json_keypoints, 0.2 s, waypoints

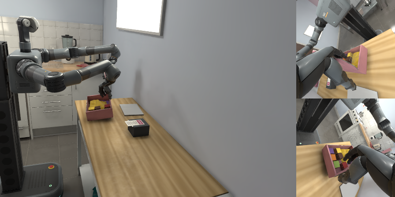R 540 -233 1009, 26 15 -95, -50 87 0, 50, tips 16 13 124, 26 79 125, 6 79 125, -16 80 121. L 635 130 1058, 15 -27 -95, 87 49 -1, 89, tips 17 4 124, 28 -99 125, 6 -103 124, -17 -97 121. Base. Camera 253 -1598 1478, 38 87 -32, 92 -37 9
{"right": {"points": [508.3, -250.9, 1123.6, 557.0, -263.3, 1009.3, 522.3, -203.0, 1009.1], "thumb": [16.4, 13.3, 124.1], "index": [26.5, 79.2, 124.9], "middle": [5.6, 79.4, 124.7], "ring": [-15.5, 79.7, 120.8]}, "left": {"points": [616.8, 162.6, 1171.9, 681.9, 157.0, 1057.4, 587.2, 103.3, 1058.0], "thumb": [16.9, 4.5, 124.0], "index": [28.3, -98.7, 125.0], "middle": [5.6, -103.1, 124.2], "ring": [-17.1, -97.3, 121.2]}, "base": [0.0, 0.0, 0.000]}

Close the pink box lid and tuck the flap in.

{"right": {"points": [508.0, -250.8, 1123.9, 556.4, -262.8, 1009.5, 522.2, -203.5, 1009.3], "thumb": [16.7, 14.0, 124.2], "index": [26.3, 79.4, 124.9], "ring": [-15.4, 79.3, 120.8]}, "left": {"points": [612.1, 153.5, 1173.1, 674.3, 143.9, 1058.6, 582.5, 96.6, 1059.2], "thumb": [16.8, 1.7, 123.8], "index": [28.3, -94.8, 125.0], "middle": [5.6, -101.5, 124.2], "ring": [-17.1, -92.7, 121.2]}, "base": [-0.2, 0.0, 0.000]}
